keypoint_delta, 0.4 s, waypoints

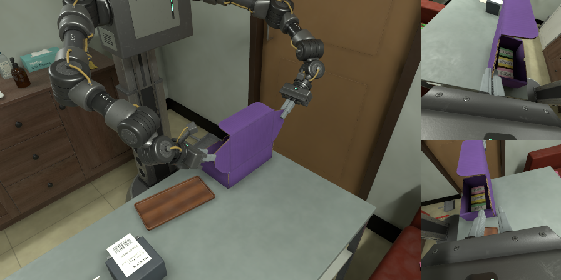R -37 617 727, 60 57 56, 69 -2 -73, 26. L 239 644 976, -59 57 -57, -69 0 72, 2. Base. Camera 1609, -3 61 79, 100 5 0

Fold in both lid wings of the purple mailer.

R506500492500500500500500500 L501500500502500498496500505 B500500500
